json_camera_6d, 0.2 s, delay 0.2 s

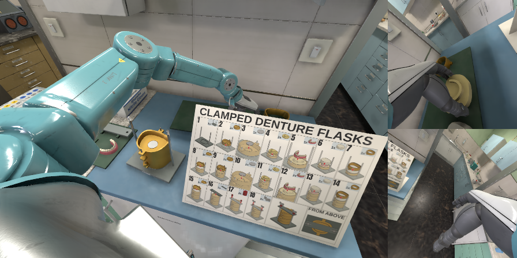R 490 222 -100, 0 72 70, 64 -54 55, 96, tips 15 -12 123, 21 106 124, 4 106 125. L 200 -24 683, 1 72 69, -96 20 -20, 86, tips 15 2 124, 24 -98 126, 6 -98 125. Base. Head 40 44. Camera 524, 0 -72 -70
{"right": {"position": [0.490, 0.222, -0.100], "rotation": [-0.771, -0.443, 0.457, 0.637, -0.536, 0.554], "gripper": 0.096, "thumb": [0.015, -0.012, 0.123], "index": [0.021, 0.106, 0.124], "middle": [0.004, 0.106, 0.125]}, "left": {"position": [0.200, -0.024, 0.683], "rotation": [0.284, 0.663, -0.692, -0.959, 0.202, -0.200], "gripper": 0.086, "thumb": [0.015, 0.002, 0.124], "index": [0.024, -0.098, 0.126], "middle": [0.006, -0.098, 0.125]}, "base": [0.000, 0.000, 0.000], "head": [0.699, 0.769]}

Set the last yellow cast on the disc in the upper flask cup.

{"right": {"position": [0.489, 0.222, -0.100], "rotation": [-0.771, -0.443, 0.458, 0.637, -0.536, 0.554], "gripper": 0.096, "thumb": [0.015, -0.012, 0.123], "index": [0.021, 0.106, 0.124], "middle": [0.004, 0.106, 0.125]}, "left": {"position": [0.114, -0.046, 0.641], "rotation": [0.224, 0.672, -0.706, -0.975, 0.154, -0.163], "gripper": 0.071, "thumb": [0.016, -0.020, 0.125], "index": [0.023, -0.087, 0.127], "middle": [0.006, -0.087, 0.125]}, "base": [0.000, 0.000, 0.000], "head": [0.699, 0.769]}
